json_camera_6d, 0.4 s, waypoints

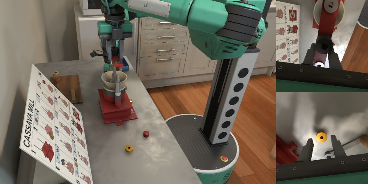R -141 -51 1189, -5 83 55, 10 -55 83, 43. L -82 -130 826, -5 83 55, 96 -12 26, 30. Camera 655, 5 -83 -55
{"right": {"position": [-0.141, -0.051, 1.189], "rotation": [-0.994, -0.098, 0.049, 0.095, -0.549, 0.831], "gripper": 0.043}, "left": {"position": [-0.082, -0.130, 0.826], "rotation": [-0.287, -0.538, 0.793, 0.957, -0.121, 0.264], "gripper": 0.030}}

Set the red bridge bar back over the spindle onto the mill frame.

{"right": {"position": [-0.141, -0.052, 1.189], "rotation": [-0.994, -0.098, 0.049, 0.095, -0.548, 0.831], "gripper": 0.043}, "left": {"position": [-0.087, -0.144, 0.879], "rotation": [-0.285, -0.542, 0.790, 0.957, -0.122, 0.262], "gripper": 0.000}}
